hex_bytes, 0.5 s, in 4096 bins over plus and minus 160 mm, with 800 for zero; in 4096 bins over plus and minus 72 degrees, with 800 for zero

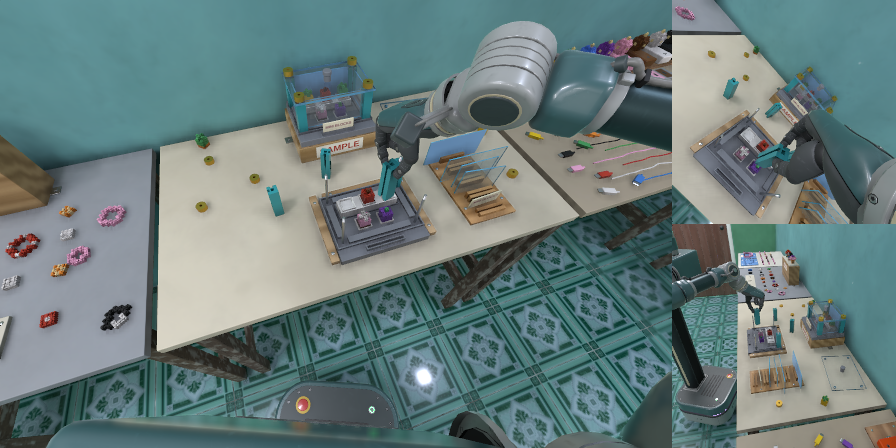R 93 347 345, 0 100 1, -55 0 83, 8, tips 15 30 124, 15 61 125, 7 45 62, -10 43 56, -22 42 51. Base. Head 3 57. Camera 545, 0 84 55, 100 0 0

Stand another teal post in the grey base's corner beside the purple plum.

4C761F7AF8017FE9A6FFF800800800800800800800800800800800800800800800800800800800800
